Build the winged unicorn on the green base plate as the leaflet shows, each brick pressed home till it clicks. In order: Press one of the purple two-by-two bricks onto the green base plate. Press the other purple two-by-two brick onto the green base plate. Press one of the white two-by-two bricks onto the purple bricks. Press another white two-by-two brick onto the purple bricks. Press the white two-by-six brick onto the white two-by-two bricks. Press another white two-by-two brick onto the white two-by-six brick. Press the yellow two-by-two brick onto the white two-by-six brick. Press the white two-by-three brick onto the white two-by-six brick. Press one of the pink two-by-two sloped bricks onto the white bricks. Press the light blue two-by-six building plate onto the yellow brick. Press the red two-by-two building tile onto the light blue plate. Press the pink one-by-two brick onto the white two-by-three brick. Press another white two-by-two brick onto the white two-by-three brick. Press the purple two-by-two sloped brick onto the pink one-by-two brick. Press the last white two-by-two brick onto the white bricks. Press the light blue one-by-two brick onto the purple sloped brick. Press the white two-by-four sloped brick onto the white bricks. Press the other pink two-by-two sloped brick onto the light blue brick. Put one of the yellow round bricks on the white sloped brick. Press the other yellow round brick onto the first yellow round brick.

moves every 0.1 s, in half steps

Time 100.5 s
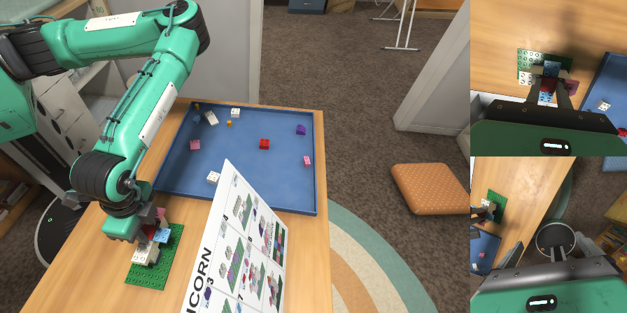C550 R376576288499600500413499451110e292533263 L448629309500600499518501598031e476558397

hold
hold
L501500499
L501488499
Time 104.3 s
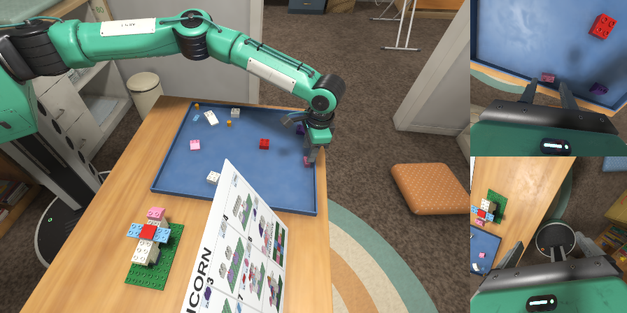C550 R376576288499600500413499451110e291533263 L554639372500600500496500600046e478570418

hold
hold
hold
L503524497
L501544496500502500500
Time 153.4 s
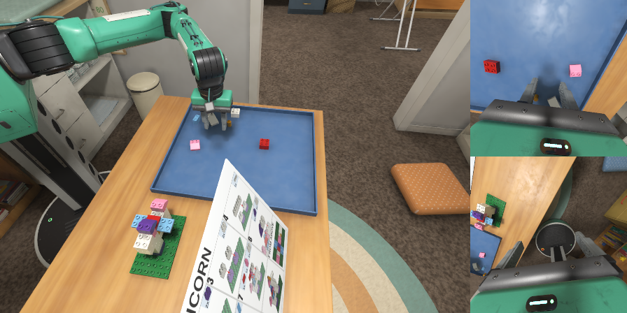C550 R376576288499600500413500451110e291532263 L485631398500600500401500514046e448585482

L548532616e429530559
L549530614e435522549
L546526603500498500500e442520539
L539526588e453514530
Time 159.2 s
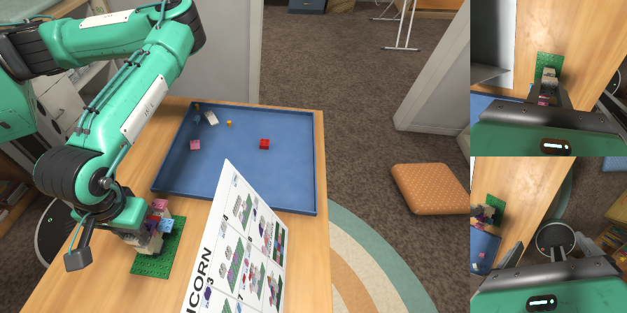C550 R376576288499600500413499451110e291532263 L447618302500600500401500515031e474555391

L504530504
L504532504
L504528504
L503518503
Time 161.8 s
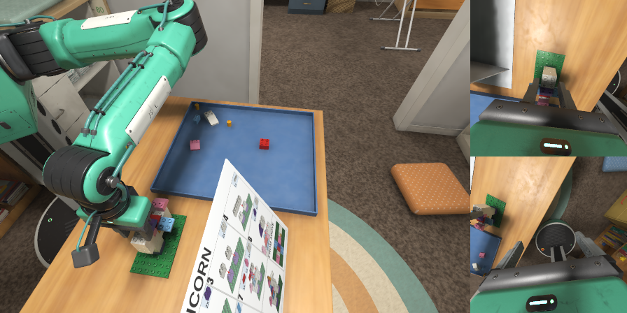C550 R376576288499600500413499451110e291532263 L448618304500600500401500514040e474556393

L507476531500490500500e503480532
L511490556500482500500e506490552
L514502587501472501500
L517510611501464501500
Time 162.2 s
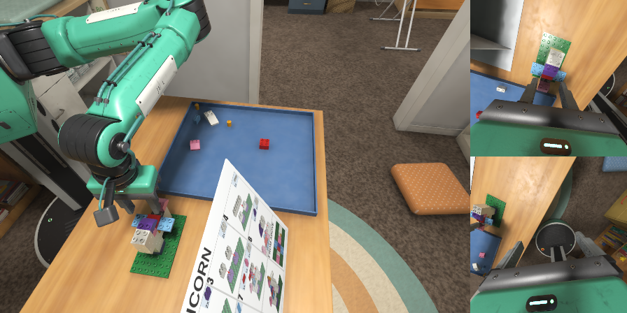C550 R376576288499600500413500451110e291532263 L450616319500600500400500497046e476554405

L517520622500460500500
L517524628500458500500
L516528630501458501500
L517530628501458501500
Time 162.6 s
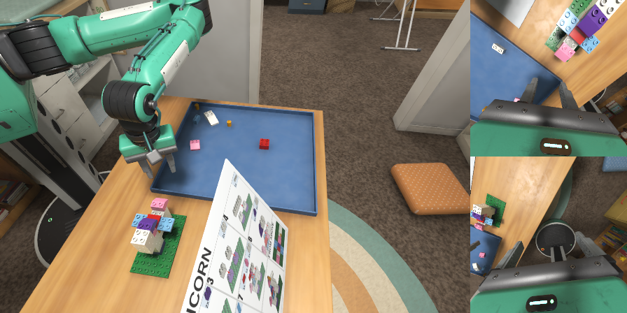C550 R376576288499600500413500451110e291532263 L453620344500600499405500470046e475563435

L520532628501458501500
L519534630501458501500
L517536628503456500500e428566633
L517536628503458500500e414568628
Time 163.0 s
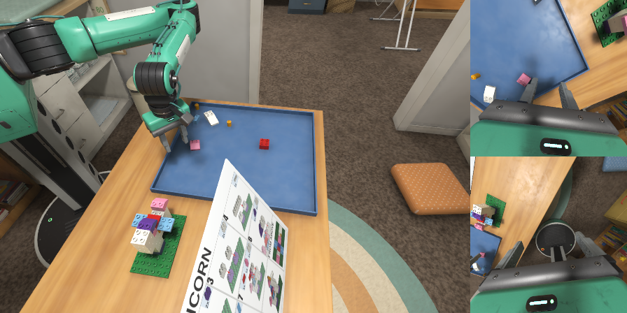C550 R376576288499600500413500451110e291532263 L456626373500600499420500440046e462577465

L517536628501458501500e398564621
L519536630501458501500e384560613
L519534630501458499500e373554601
L519532624501458499500e372542588
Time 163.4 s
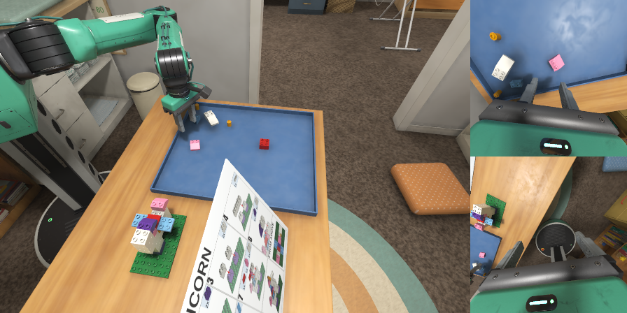C550 R376576288499600500413500451110e291532263 L460634405500600499446499416046e438590490

L517532614501462501500e384512572
L515530599501468501500e399486559
L512524569503478500500e428486539
L509518541501486499500e451502520
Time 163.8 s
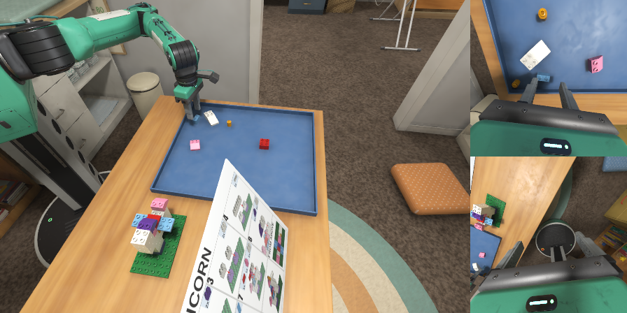C550 R376576288499600500413500451110e291533263 L463639424500600500465500406046e418590502

L508514518e471504511
hold
L503504500
hold
L503506500
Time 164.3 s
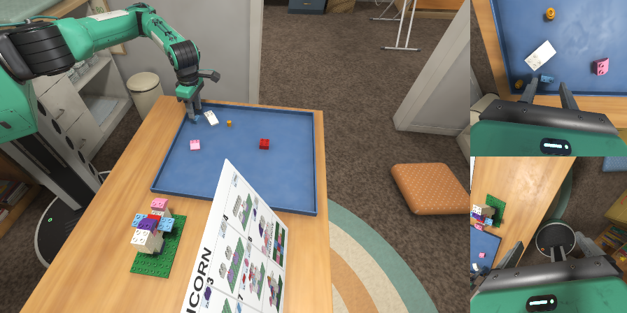C550 R376576288499600500413499451110e291533263 L463640425500600500467500406046e416590503

L501522501
L502540504
L502546504e482506505
L501542501e485512502
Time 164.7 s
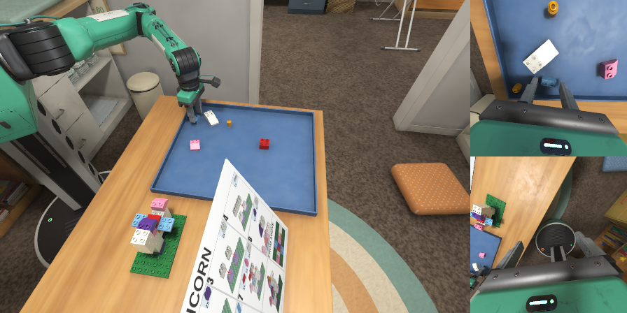C550 R376576288499600500413499451110e291533263 L463646426500600500467500406046e415591503

L503528500
hold
hold
L503502500501500501460
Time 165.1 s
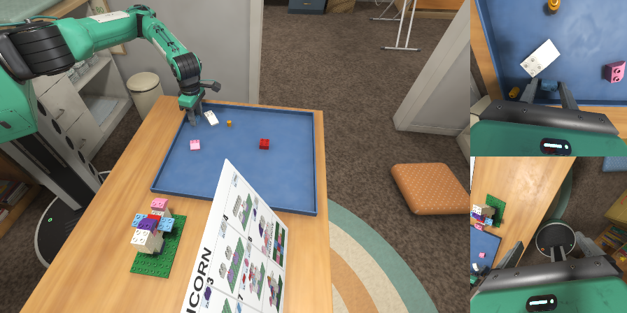C550 R376576288499600500413499451110e291533263 L463649426500600500467500406046e414592503

L503504500501500501460
L504504498500500500460
L501504499500500500490
L501504499500500500490
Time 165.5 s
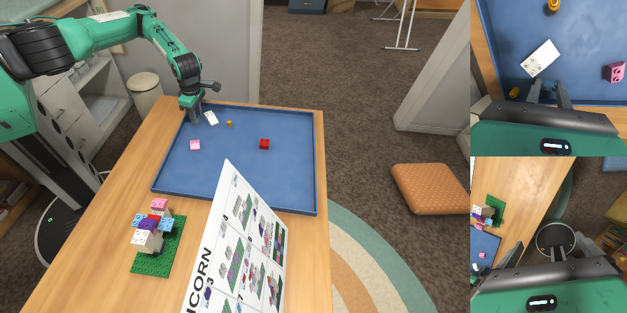C550 R376576288499600500413499451110e291533263 L463649426500600500467500406031e415591503

L503504500500500500490
hold
hold
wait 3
L503488497
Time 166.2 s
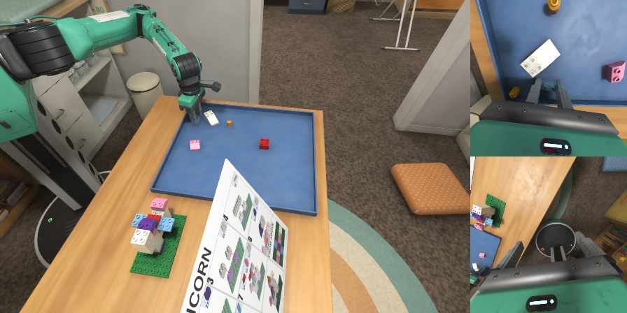C550 R376576288499600500413499451110e291533263 L463649426500600500467500406031e415591503

L503474497
L501464496500502500500
L501460490500504500500e496498502
L499460469501510501500e519502491
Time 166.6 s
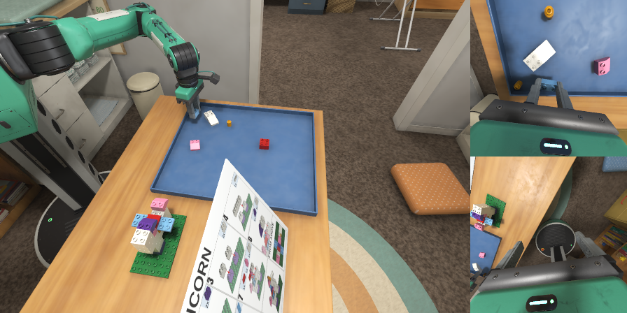C550 R376576288499600500413499451110e291533263 L463641425501600500465500406031e416590503

L498464443500518503500
L495466414499530501500
L490468393500536500500e594482448
L489468380500540500500e608478431
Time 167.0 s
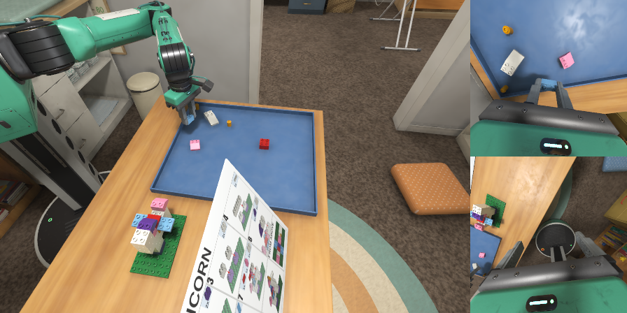C550 R376576288499600500413499451110e291533263 L460632404500600501444501417031e433587494

L488470374499542501500e612468415
L488472374499542501500e607466403
L488472377500542500500
L488472377499542499500
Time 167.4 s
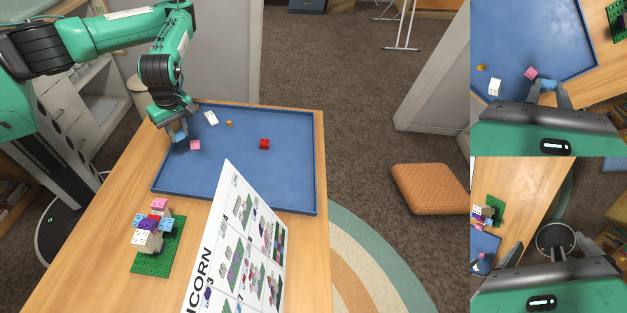C550 R376576288499600500413499451110e291533263 L457624377500600501420501440031e458578472

L487474376497542500500
L487476376499542501500
L488478377499542501500
L490480376499542501500
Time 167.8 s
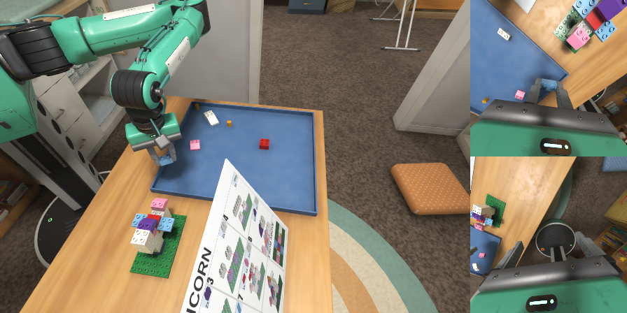C550 R376576288499600500413499451110e291532263 L453618350500600500405500469031e473568444

L490480376500542500500e529452369
L488484377499542499500e516452368
L487488379499540499500
L490496390500536500500
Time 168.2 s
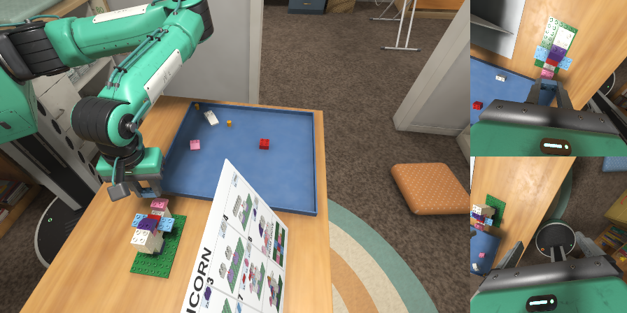C550 R376576288499600500413499451110e291532263 L450615326500600501400500496031e477559415

L492504405499532501500
L496514434497524500500
L500520462499514499500
L504516484
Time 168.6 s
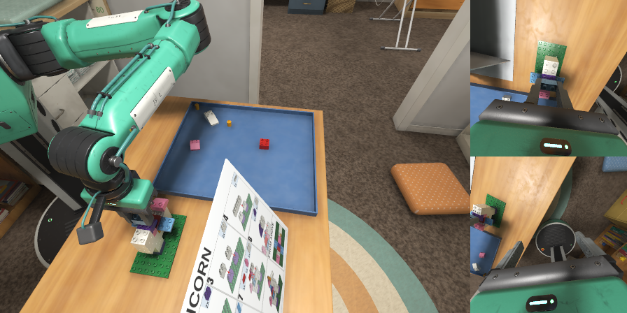C550 R376576288499600500413499451110e291532263 L448617310500600500401500515031e476558399

hold
hold
hold
L504508496
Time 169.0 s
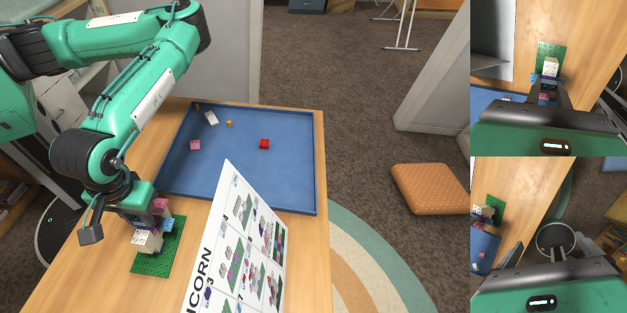C550 R376576288499600500413499451110e291532263 L449617310501600500401501515031e476558399

L504514496501502501500
L504516496
L504514496
L503510497
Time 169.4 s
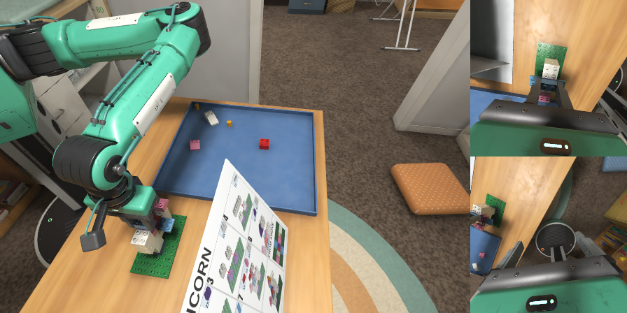C550 R376576288499600500413499451110e291532263 L449619309500600501401500516031e476559398

hold
hold
L503510500
L503516500e498492496
L503518500
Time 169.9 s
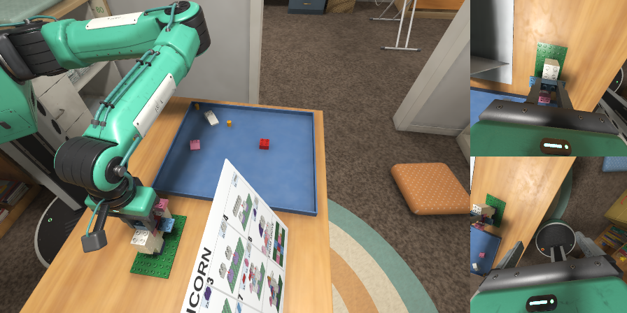C550 R376575288499600500413499451110e291532263 L449620309500600501401500516031e476559398

L504518498
hold
hold
hold
L503514500
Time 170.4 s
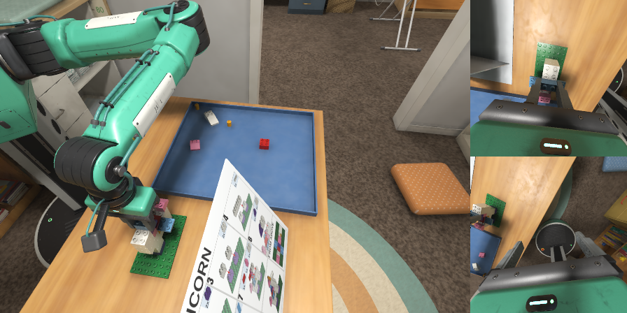C550 R376576288499600500413499451110e292532263 L449620309500600500401500516031e476559398

L503512500
L503508500
L503506500500500500510
L503504500500500500509
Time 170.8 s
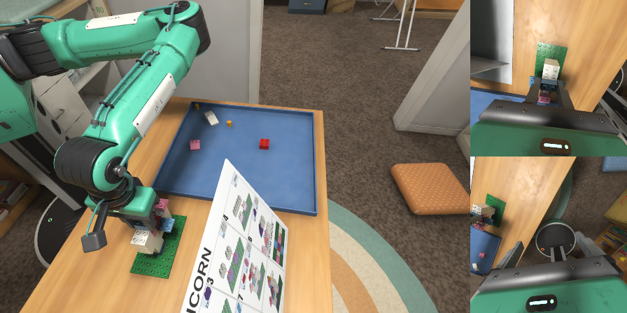C550 R376576288499600500413499451110e291532263 L449620309500600501401500516040e476559398

hold
hold
L501500499
L501486499
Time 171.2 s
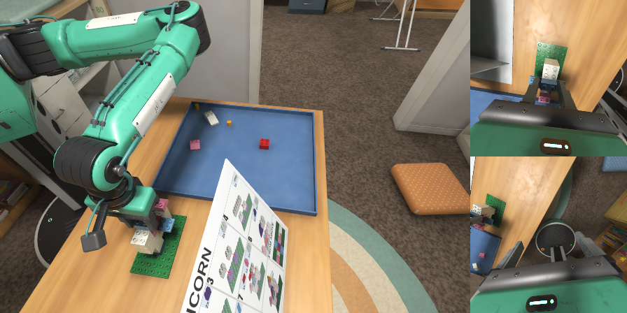C550 R376576288499600500413499451110e291532263 L449620309500600501401500516040e476559398

L503472500
L504464501
L506466508500498503506
L510480531501494501500
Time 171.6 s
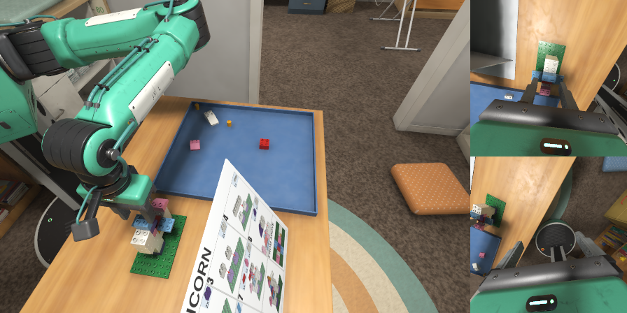C550 R376576288499600500413500451110e291532263 L449612311500600500401500514046e476556399

L515494557500490500500
L522508588500486500500
L527516612500482500500e501516613
L529524625500482500500e493524628
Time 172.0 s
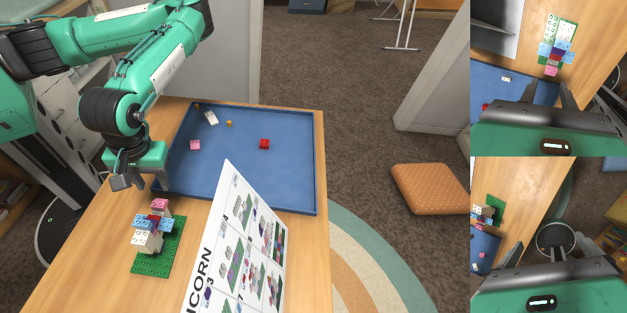C550 R376576288499600500413499451110e291532263 L454613332500600500400500503046e477559419

L527528626501480501500
L529534628501480501500
L530536626501480501500
L530538629501480501500
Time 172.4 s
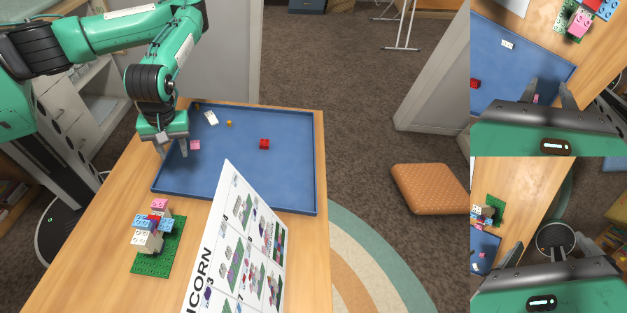C550 R376576288499600500413500451110e291532263 L460619361500600500401500488046e471569449

L530538629500480500500
L529538628500480500500e420556625
L529540628503480500500e411556616
L530540626503480500500e401548610
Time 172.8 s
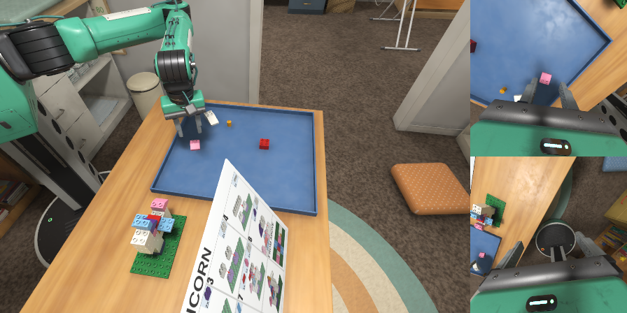C550 R376576288499600500413500451110e291533263 L466627389500600500404500472046e454581477

L530540629501480501500e392540599
L529538628501480501500e389534588
L529536625501480499500e388526576
L528534614501480499500e400522557
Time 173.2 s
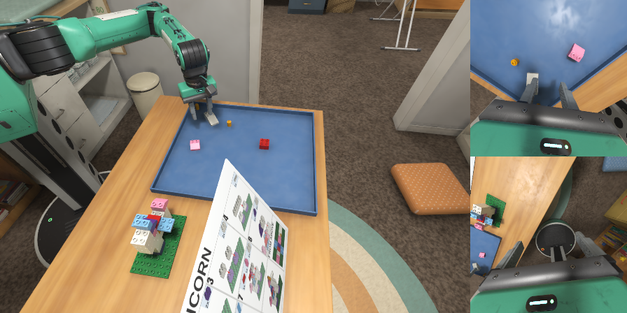C550 R376576288499600500413500451110e291533263 L471634414500600500409500460046e430588496

L523532598501484501500e415516544
L518528569501490501500e439506531
L511522541501494499500e458504518
L506514517
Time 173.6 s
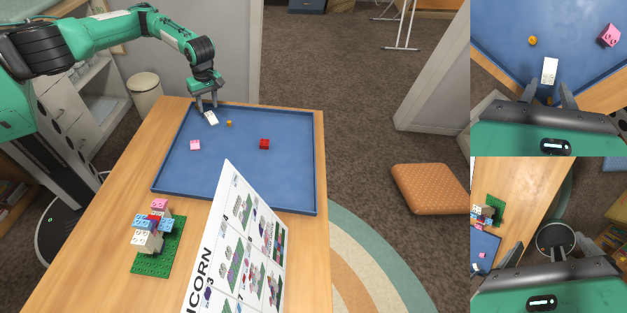C550 R376576288499600500413499451110e291533263 L475640431500600500413500451046e419590502

L504506504500498500500
hold
hold
L503524497
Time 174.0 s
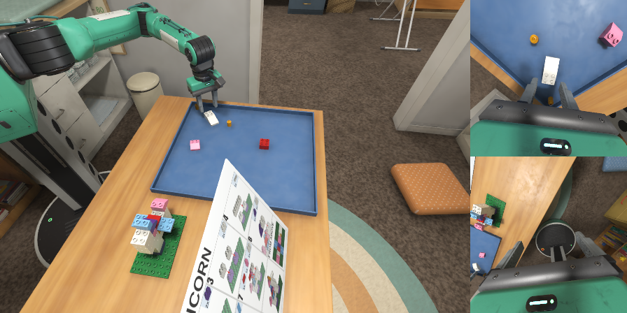C550 R376576288499600500413499451110e291533263 L475640431500600500413500451046e418590502

L503542497
L503548497e489508503
L503544497e489508503
L501530499e489504503
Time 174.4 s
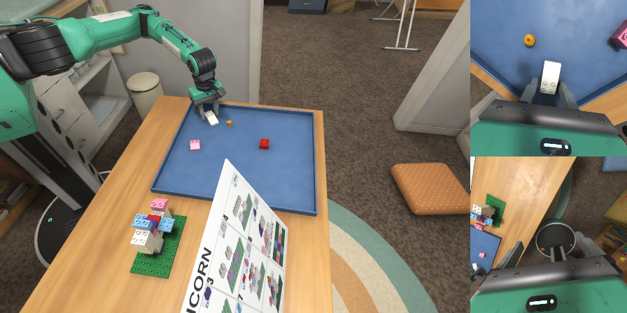C550 R376576288499600500413499451110e291533263 L475649430500600500413500451046e418591502

Le487500505
hold
L503502500500500500460
L503504500500500500460
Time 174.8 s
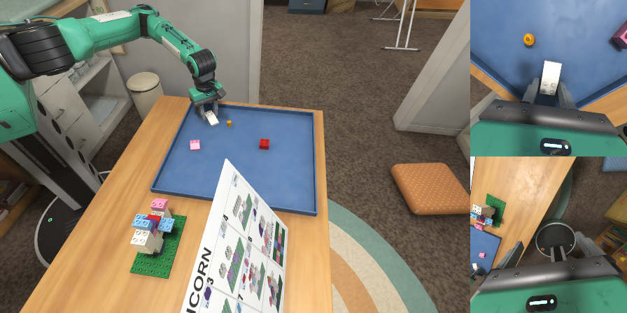C550 R376576288499600500413499451110e291533263 L475649431500600500413500451031e418591502

L503504500500500500460
hold
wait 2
L503490497
L503474497e489502503
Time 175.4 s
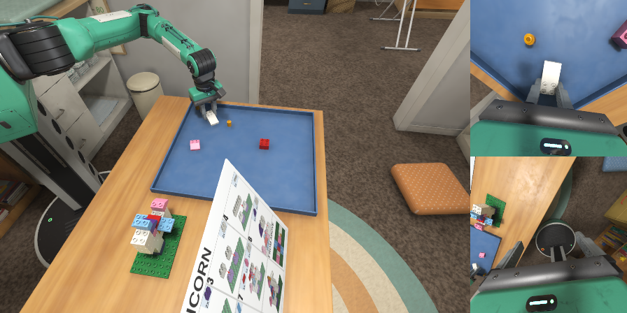C550 R376576288499600500413499451110e291533263 L475648430500600500413500451031e418591502

L501464496
L501458490501502501500
L496458469501506501500
L492462444500508500500e531498485
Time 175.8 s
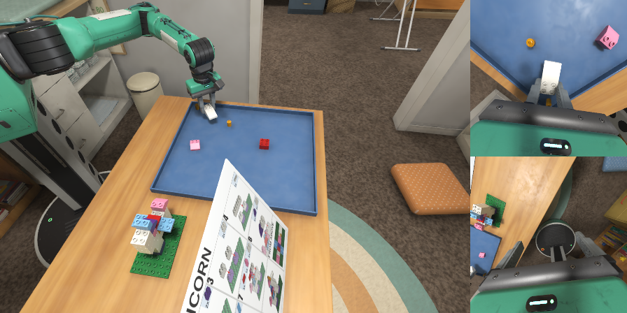C550 R376576288499600500413499451110e291532263 L474640429500600500412500452031e421589501

L487464414500512500500e554498471
L483462394499516501500e574488459
L479464382499518501500e587478444
L477466378499518501500e592472433
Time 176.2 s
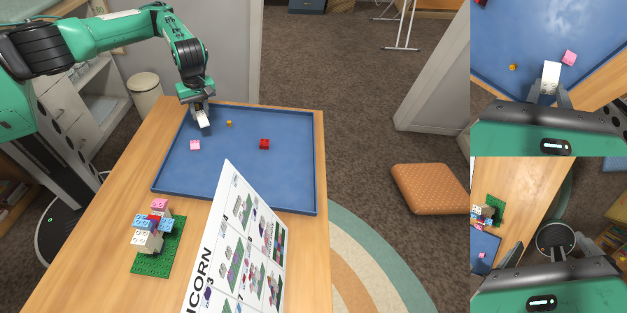C550 R376576288499600500413499451110e291533263 L470630406500600500407500463031e438586491

L479466376500518500500e595466422
L479466376500518500500e593462409
L477468378499518501500e586460399
L477468378499518501500
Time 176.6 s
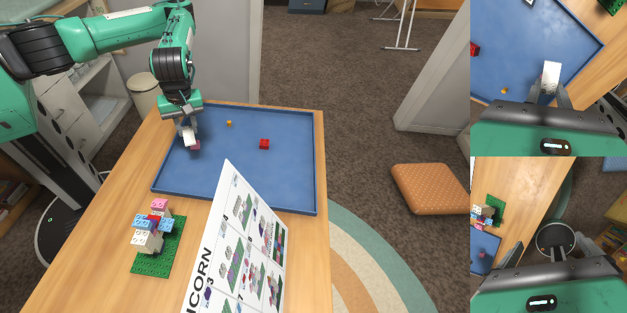C550 R376576288499600500413499451110e291533263 L465623382500600501403500474031e459577470

L477468378499518501500
L477470378497518500500
L479474376499518499500
L479476376500518500500e538448371
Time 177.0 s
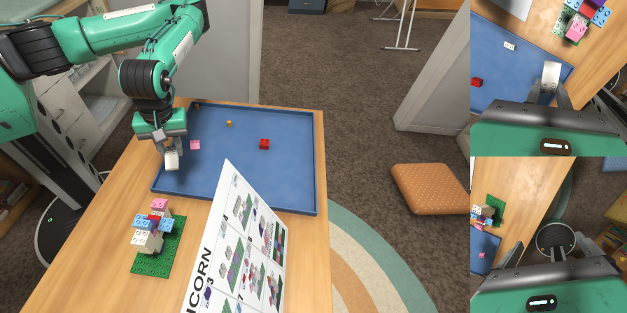C550 R376576288499600500413499451110e291532263 L458614352500600500401500490031e473567443

L477480378499518501500
L479482379497518500500
L479488379499518499500
L479494379500518500500e497464371
